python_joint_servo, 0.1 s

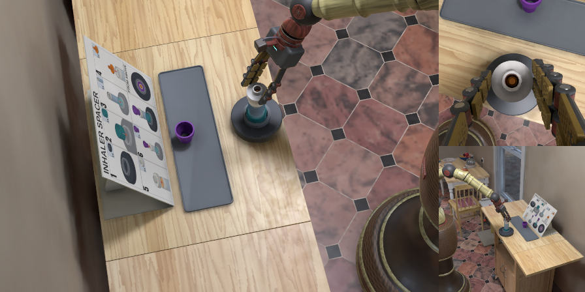R joints 16 -6 65 66 33 42 107, 670 -76 1064, 38 27 -89, 57 -82 -1, 54. Torso joints 277. Camera 632 876 2612, 7 -45 -89, -100 -10 -3
arm.servo_j([0.277, -0.112, 1.128, 1.156, 0.570, 0.736, 1.871])
arm.gripper.move(0.054)
torso.move(0.277)

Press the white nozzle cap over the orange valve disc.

arm.servo_j([0.277, -0.103, 1.137, 1.155, 0.581, 0.720, 1.858])
arm.gripper.move(0.045)
